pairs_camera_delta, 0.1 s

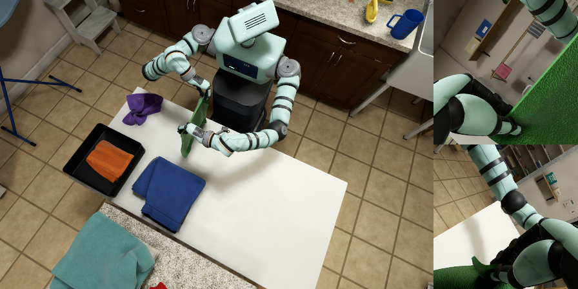R -53 -201 1034, 3 56 83, 93 28 -22, 0, tips 13 33 105, 18 42 105, 3 40 104. L -135 -52 976, -65 7 76, 66 56 51, 0, tips 13 -34 106, 18 -45 106, 4 -43 106. Base. Camera 2014, 1 -37 -93

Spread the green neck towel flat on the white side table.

R: position x=+15 y=+15 z=+19 rotation rx=+0.8 ry=-0.9 rz=+0.2 thumb thumb_x=+6 thumb_y=+40 thumb_z=-26 index index_x=-4 index_y=-26 index_z=-16 middle middle_x=+2 middle_y=-10 middle_z=-6 | L: position x=+15 y=+16 z=+19 rotation rx=-0.7 ry=+1.5 rz=-0.1 grip=+1 thumb thumb_x=+6 thumb_y=-45 thumb_z=-27 index index_x=-5 index_y=+30 index_z=-17 middle middle_x=+0 middle_y=+14 middle_z=-9 | base forward=+0 left=+0 turn_left=+0.0
